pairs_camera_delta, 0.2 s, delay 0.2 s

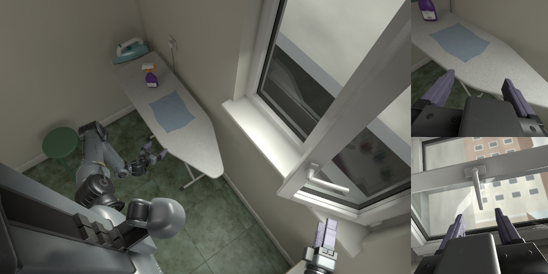R 355 260 814, 35 -84 41, -1 -44 -90, 59. L -277 62 1612, 38 -48 79, 90 38 -21, 94. Base. Camera 2518, -2 -44 -90

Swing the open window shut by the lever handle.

R: position x=+23 y=-54 z=+27 rotation rx=+0.0 ry=+0.0 rz=+0.1 grip=-12 | L: position x=+0 y=-1 z=+0 rotation rx=+0.0 ry=+0.1 rz=+0.0 | base forward=+0 left=+0 turn_left=+0.0
